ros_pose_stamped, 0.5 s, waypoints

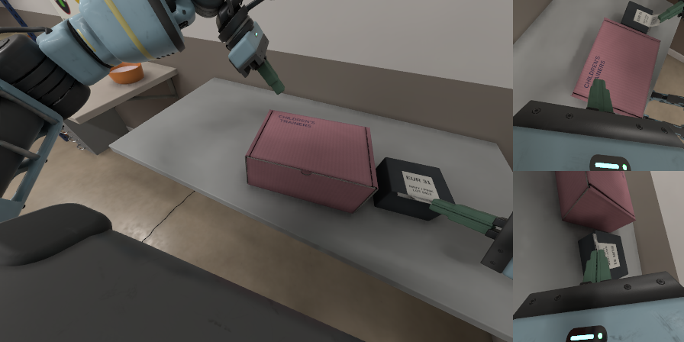R 468 -246 97, 63 60 -49, 60 2 80, 0. L 601 116 203, 16 -63 -76, -98 -20 -4, 0. Base. Camera 208 26 386, 60 22 -77, 34 -94 0
right_pose: {position: {x: 0.4680, y: -0.2464, z: 0.0973}, orientation: {x: 0.497, y: 0.707, z: 0.493, w: 0.101}}
right_gripper: {position: 0.0001}
left_pose: {position: {x: 0.6014, y: 0.1158, z: 0.2035}, orientation: {x: 0.721, y: -0.599, z: 0.281, w: 0.207}}
left_gripper: {position: 0.0000}
base: {forward: 0.0000, left: 0.0000, turn_left: 0.000}

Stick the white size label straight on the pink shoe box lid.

right_pose: {position: {x: 0.4903, y: -0.2406, z: 0.1540}, orientation: {x: 0.503, y: 0.709, z: 0.485, w: 0.094}}
right_gripper: {position: 0.0005}
left_pose: {position: {x: 0.6033, y: 0.1156, z: 0.2030}, orientation: {x: 0.721, y: -0.599, z: 0.280, w: 0.207}}
left_gripper: {position: 0.0001}
